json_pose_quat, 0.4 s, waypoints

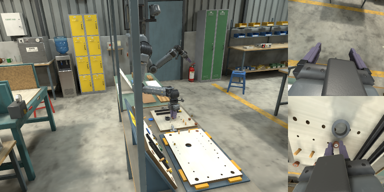R 236 -450 36, 0 1 -100, -47 88 1, 22. L 640 277 355, 69 7 -72, 2 -100 -7, 94. Base. Camera -220 -1851 821, 14 92 -37, 99 -16 -4
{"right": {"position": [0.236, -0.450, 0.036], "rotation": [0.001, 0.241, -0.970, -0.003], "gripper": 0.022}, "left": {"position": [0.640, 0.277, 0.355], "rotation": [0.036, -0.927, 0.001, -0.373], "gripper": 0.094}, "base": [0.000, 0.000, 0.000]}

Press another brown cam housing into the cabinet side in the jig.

{"right": {"position": [0.235, -0.452, 0.054], "rotation": [0.001, 0.245, -0.969, 0.001], "gripper": 0.000}}
